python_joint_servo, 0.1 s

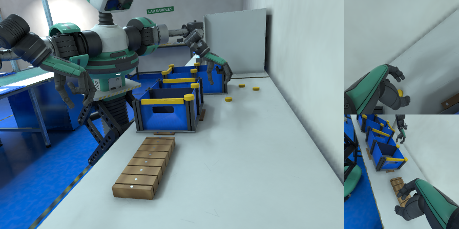R joints 109 87 -89 96 123 -81 -57, 447 -386 1008, -1 0 -100, 39 92 -1, 21, tips 15 28 125, 24 64 126, 7 65 125, -10 40 66, -21 39 60. L joints 100 67 -95 127 49 -85 92, 491 248 918, 3 0 -100, -88 -48 -2, 46, tips 15 -16 125, 24 -77 125, 6 -77 125, -9 -40 66, -21 -39 60. Torso joints 218. Base. Camera 1079 -660 1184, -66 66 -35, 73 68 -10
right.servo_j([1.898, 1.519, -1.552, 1.682, 2.140, -1.411, -1.001])
right.gripper.move(0.021)
right.move_thumb(0.015, 0.028, 0.125)
right.move_index(0.024, 0.064, 0.126)
right.move_middle(0.007, 0.065, 0.125)
right.move_ring(-0.010, 0.040, 0.066)
right.move_little(-0.021, 0.039, 0.060)
left.servo_j([1.738, 1.174, -1.656, 2.213, 0.859, -1.490, 1.598])
left.gripper.move(0.046)
left.move_thumb(0.015, -0.016, 0.125)
left.move_index(0.024, -0.077, 0.125)
left.move_middle(0.006, -0.077, 0.125)
left.move_ring(-0.009, -0.040, 0.066)
left.move_little(-0.021, -0.039, 0.060)
torso.move(0.218)
base.move(0.000, 0.000, 0.000)

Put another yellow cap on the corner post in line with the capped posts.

right.servo_j([1.898, 1.518, -1.552, 1.681, 2.139, -1.411, -1.001])
right.gripper.move(0.022)
right.move_middle(0.007, 0.064, 0.125)
left.servo_j([1.661, 1.252, -1.677, 2.154, 0.814, -1.468, 1.673])
left.move_middle(0.006, -0.078, 0.125)
left.move_ring(-0.009, -0.040, 0.065)
